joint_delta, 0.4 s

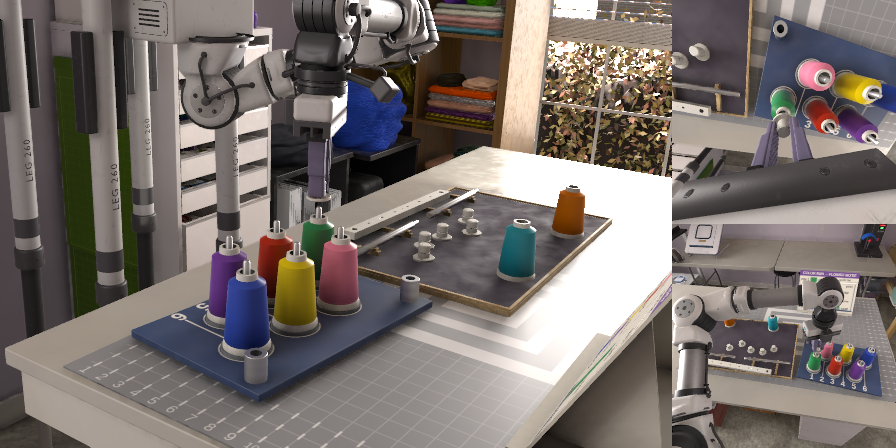R joints -27 111 78 104 67 95 74, 646 -228 152, 0 -1 -100, 43 -90 1, 17. Torso joints 639. Base. Camera 1244 -1022 436, -55 77 -32, 81 59 4

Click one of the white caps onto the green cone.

R498489513513514487496483 B500500500
